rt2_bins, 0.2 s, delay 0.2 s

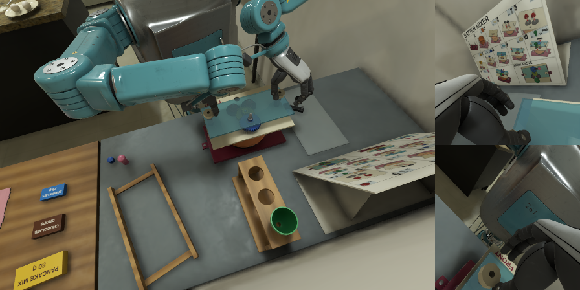R 391 -98 174, 0 0 -100, -98 17 0, 43, tips 9 19 124, 24 77 125, 6 77 125. L 489 98 175, 1 -1 -100, -82 -58 0, 41, tips 23 -21 124, 24 -77 125, 7 -77 125. Base. Camera 741 -244 603, -46 20 -87, 52 85 -8

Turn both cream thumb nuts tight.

0 119 122 128 128 128 128 122 131 128 128 128 128 128 128 128 128 130 139 129 128 128 128 120 126 128 128 128 128 128 128 128 128 128 128 128
